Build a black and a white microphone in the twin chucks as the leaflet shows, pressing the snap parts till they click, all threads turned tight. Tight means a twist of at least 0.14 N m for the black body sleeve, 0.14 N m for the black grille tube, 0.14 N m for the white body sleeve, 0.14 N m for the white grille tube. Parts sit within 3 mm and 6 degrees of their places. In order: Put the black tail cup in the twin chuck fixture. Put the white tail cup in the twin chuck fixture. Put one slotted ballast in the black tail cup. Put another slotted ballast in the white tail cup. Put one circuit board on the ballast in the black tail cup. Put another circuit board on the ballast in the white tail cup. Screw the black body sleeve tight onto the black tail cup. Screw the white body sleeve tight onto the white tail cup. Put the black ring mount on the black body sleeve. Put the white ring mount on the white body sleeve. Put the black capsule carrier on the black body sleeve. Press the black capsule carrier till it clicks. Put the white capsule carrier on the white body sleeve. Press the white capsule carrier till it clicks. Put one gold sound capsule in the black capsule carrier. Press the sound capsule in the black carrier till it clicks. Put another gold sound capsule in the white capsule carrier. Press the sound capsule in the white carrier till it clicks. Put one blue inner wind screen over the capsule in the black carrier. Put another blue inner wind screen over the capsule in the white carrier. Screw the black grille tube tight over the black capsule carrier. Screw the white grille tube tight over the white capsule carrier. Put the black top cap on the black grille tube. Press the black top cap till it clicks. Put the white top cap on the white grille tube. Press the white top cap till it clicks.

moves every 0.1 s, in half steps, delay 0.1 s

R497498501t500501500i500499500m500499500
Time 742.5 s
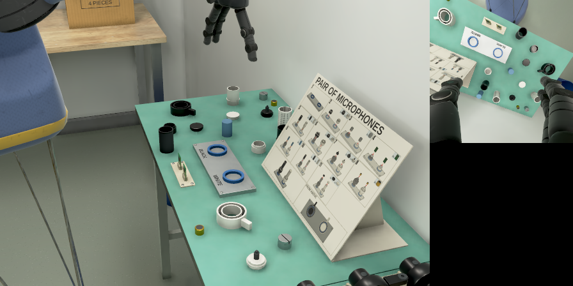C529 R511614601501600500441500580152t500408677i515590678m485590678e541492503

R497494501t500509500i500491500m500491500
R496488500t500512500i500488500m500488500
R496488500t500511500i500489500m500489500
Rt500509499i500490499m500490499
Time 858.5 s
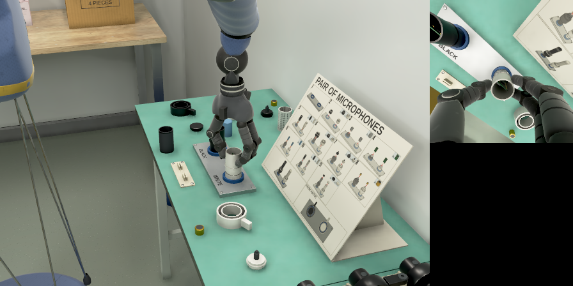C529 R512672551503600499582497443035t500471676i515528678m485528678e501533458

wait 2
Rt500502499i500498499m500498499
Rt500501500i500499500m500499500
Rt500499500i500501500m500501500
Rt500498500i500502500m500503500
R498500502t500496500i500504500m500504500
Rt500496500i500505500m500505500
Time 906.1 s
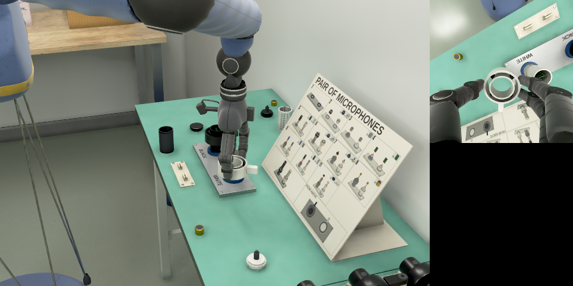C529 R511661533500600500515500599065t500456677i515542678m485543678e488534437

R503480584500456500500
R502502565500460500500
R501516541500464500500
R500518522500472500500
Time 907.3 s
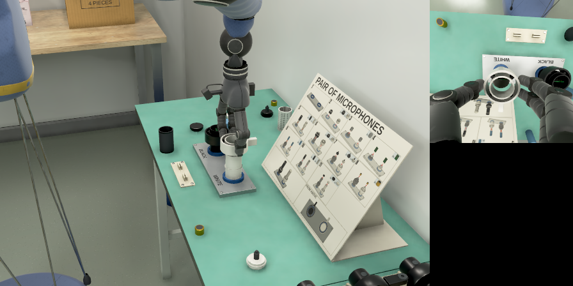C529 R512661551500600500473500596065t500456677i515543678m485543678e498534453

R496508499i500497500
R498506500t500504499
R498504502
R498504502m500497500
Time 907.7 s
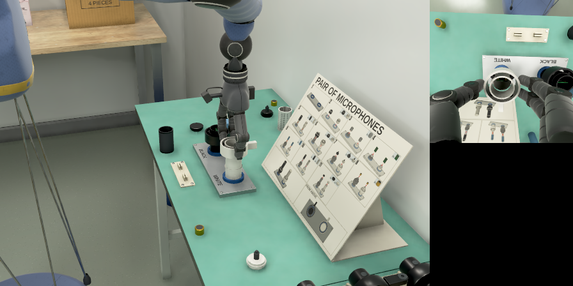C529 R512664550500600500474500597065t500455676i515543678m485544678e498535453

R498508502t500504500
R498514502i500497500
R498522502
R498526500e502512502
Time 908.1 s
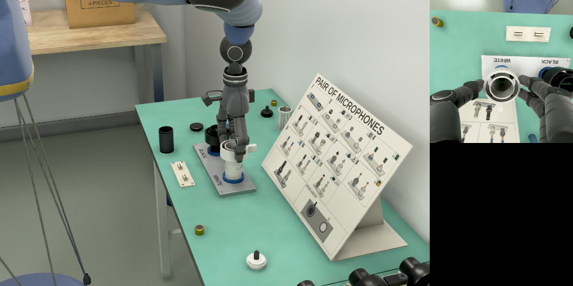C529 R512667551500600499474501597066t500455677i515543678m485544678e499537454

R498524500
R498520502
R498516502
R498508502
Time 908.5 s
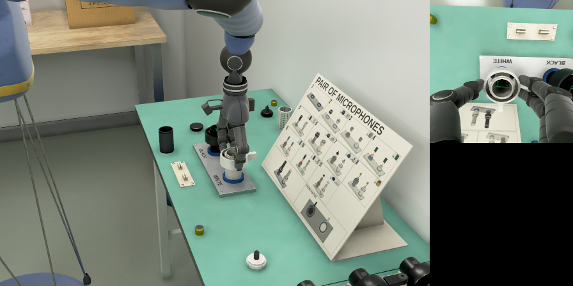C529 R512673550500600499474501597066t500455677i515543678m485544678e499539455

R498502502
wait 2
Rt500502500i500499500m500498500
Rt500501500i500500501m500499500
Rt500498500i500502500m500502500
Rt500497500i500503500m500503500
R496498501t500496500i500504500m500504500
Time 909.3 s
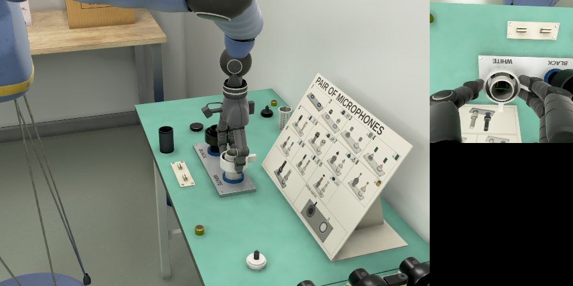C529 R512673551500600500474500597068t500454677i515544679m485545678e500540455

Ri500503500
hold
hold
R498488502
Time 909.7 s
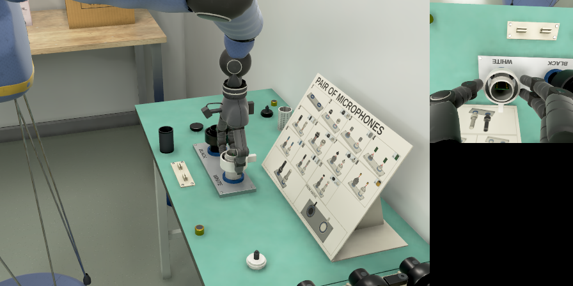C529 R512674551500600500474500597074t500451677i515547679m485548678e499540455

R498470502
R499452506
R501440514500502500500e499472504
R511446543500504500500e513474531
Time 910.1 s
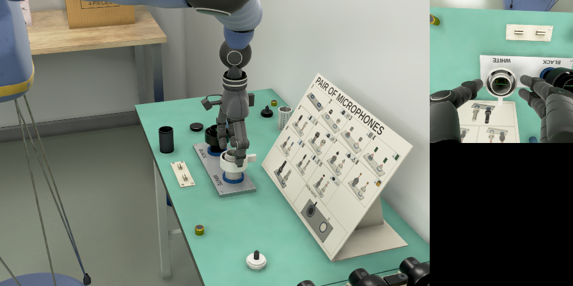C529 R513665552501600500475500597074t500451677i515547679m485548678e499535454

R520468581500506500500e532482571
R530488605498506500500
R532498614498506500500
R530502613500506500500
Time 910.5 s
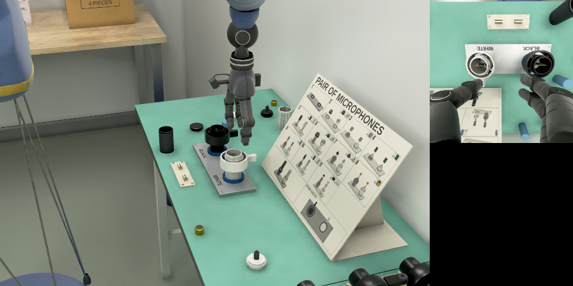C529 R519661572500600499479501598074t500451677i515547679m485548678e507533474

R529500611502506500500e529508601
R529504609502508500500e524508602
R529504611500508498500
R531506613500506498500
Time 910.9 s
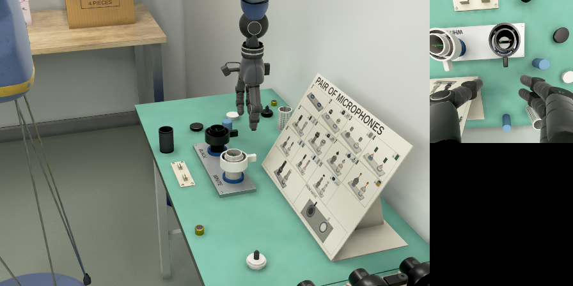C529 R526662596499600499485501599074t500451677i515547679m485548678e513534498

R530508613500508498500
R531512611502508498500e507520607
R531512611502508498500e501518608
R531514609500508498500
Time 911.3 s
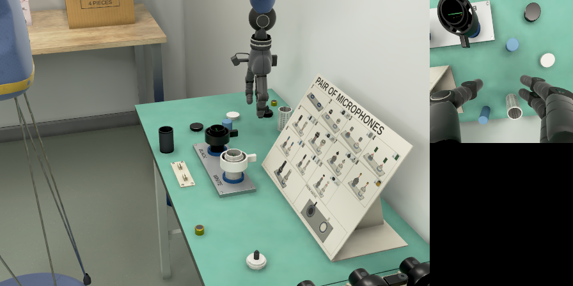C529 R534665621499600500491500600074t500451677i515547679m485548678e515538523

R528522607500506498500
R530520607503506496500
R525532596501506496500
R520538579500506498500e481538596
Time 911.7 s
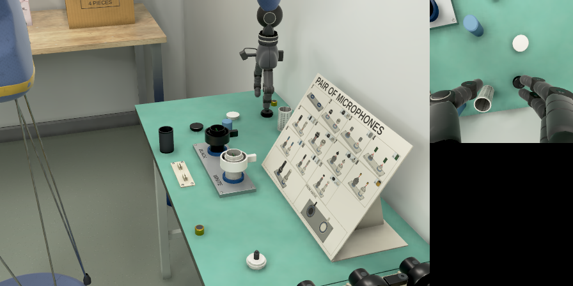C529 R541671644499600499496501600074t500451677i515548679m485548678e513545547

R516542558502506498500e482536568
R510540536503506496500
R503534517
R501520506500502498500
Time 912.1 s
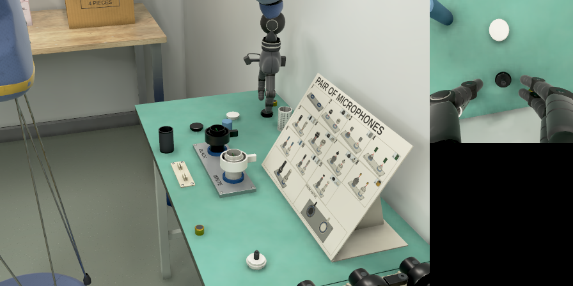C529 R544680653499600500500500600075t500451677i515548679m485548678e510551558

R498508500500502498500
hold
hold
hold
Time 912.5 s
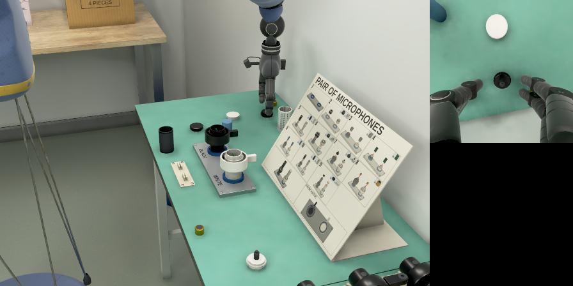C529 R544681653500600500500500600075t500451677i515548679m485548678e510552558

R498508502t500505500i500495500m500495500
R498520502
R496524501t500505500m500495500
R498520502t500505500i500494500m500495500
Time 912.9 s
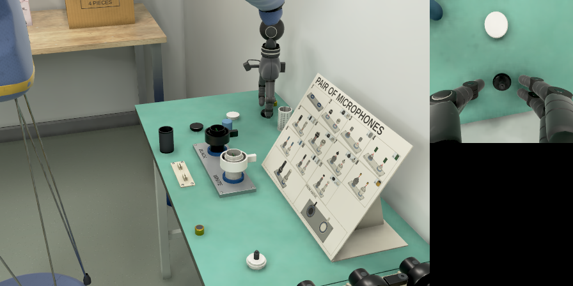C529 R544685653500600500500500600066t500455677i515543679m485544678e509555559

R496514501t500505500i500494500m500495500
R496508501t500505500i500494500m500494500
Rt500506499i500494499m500494499
Rt500506500i500494500m500494500
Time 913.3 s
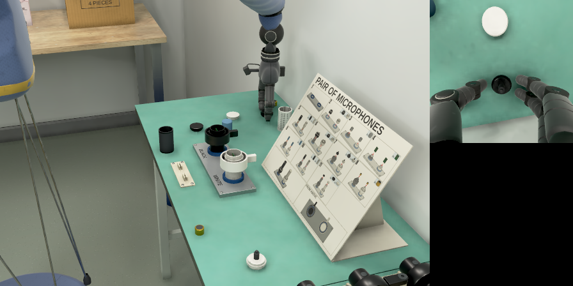C529 R544687653500600500500500600055t500461677i515538679m485538678e509556559

Rt500505500i500494500m500495500
Rt500505500i500494500m500495500
Rt500505500i500494500m500495500
Rt500505500i500494500m500495500
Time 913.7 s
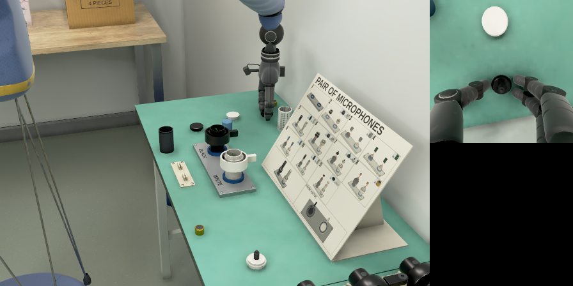C529 R544687653500600500500500600043t500467677i515532679m485532678e509557559

Rt500505500i500494500m500495500
Rt500505500i500494500m500495500
Rt500501500i500494500m500495500
Rt500502499i500497499m500499499
Rt500505498i500496498m500497499
Rt500509497i500494497m500496498
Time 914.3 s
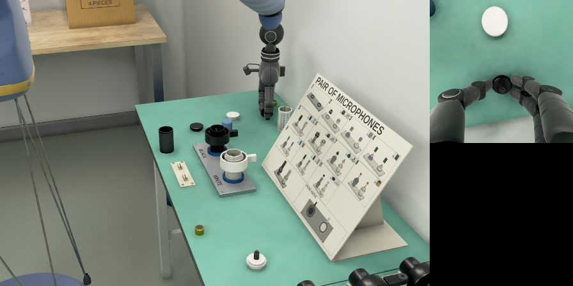C529 R544687653500600500500500600035t500471676i515528678m485528678e509557559

Rm500494498
hold
Ri500494499
R498488500m500495499
R496476497
R487464483
